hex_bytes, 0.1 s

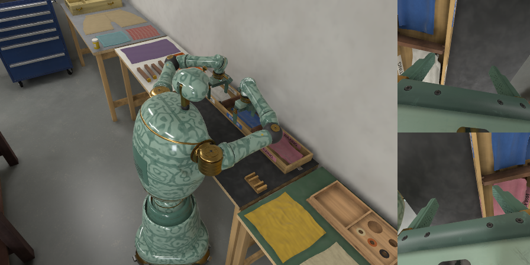R 251 988 1182, 1 100 -1, 86 0 51, 110. L 118 985 1400, 0 100 0, -86 0 -51, 110. Base. Camera 1155, 0 68 73, 100 -1 0

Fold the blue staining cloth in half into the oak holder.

done
